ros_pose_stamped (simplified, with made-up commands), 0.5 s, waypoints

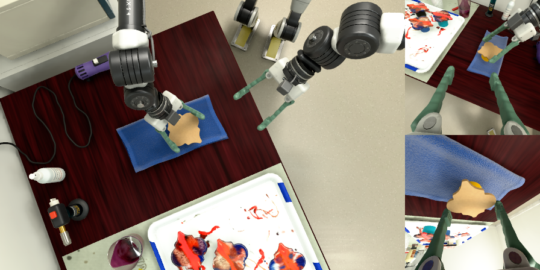R 791 -108 71, 13 50 -86, -97 26 0, 111. L 676 44 165, 62 -37 -69, -51 -86 0, 92. Camera 866 -14 1000, -9 -5 -99, -37 93 -1
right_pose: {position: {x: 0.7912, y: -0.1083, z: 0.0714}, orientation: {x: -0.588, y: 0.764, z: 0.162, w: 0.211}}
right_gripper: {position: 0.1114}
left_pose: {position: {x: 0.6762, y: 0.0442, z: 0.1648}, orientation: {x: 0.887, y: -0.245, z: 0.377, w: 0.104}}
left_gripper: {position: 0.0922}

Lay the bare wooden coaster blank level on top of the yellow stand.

right_pose: {position: {x: 0.7913, y: -0.1084, z: 0.0723}, orientation: {x: -0.589, y: 0.763, z: 0.162, w: 0.211}}
right_gripper: {position: 0.1236}
left_pose: {position: {x: 0.6762, y: 0.0442, z: 0.1648}, orientation: {x: 0.889, y: -0.240, z: 0.376, w: 0.101}}
